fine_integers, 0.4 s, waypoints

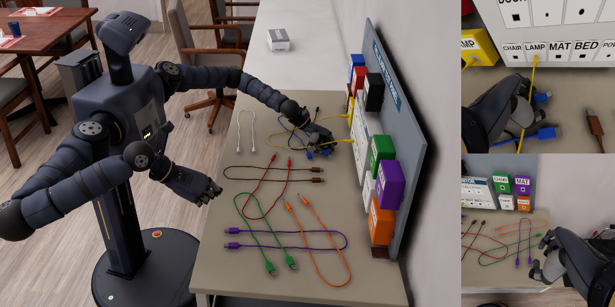R 441 -249 224, 3 50 -87, 100 -7 0, 14, tips 18 26 107, 18 67 108, 6 43 75, -10 40 67, -21 39 59. L 661 341 4, 31 -40 -86, -80 -60 0, 3, tips 19 -36 106, 18 -63 109, 6 -44 68, -10 -40 60, -21 -40 55. Base. Camera 840 -1012 941, -32 76 -57, 93 36 -4
44058,-24910,22378,-20009,-18596,-5347,1429,1750,2613,10659,1760,6742,10784,609,4344,7454,-988,4001,6658,-2129,3904,5917,66139,34085,379,25318,-12580,6938,250,1888,-3573,10649,1784,-6277,10882,634,-4370,6779,-965,-4017,6015,-2108,-3995,5454,0,0,0

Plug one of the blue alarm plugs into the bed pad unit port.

44041,-24921,22386,-20009,-18597,-5351,1450,1753,2591,10668,1758,6754,10790,609,4346,7466,-993,4008,6676,-2105,3903,5900,66179,33983,5210,25302,-12592,6953,0,2285,-6574,8035,2610,-2898,8033,634,-4371,6429,-967,-4070,5753,-2118,-4094,5217,-1,0,-3
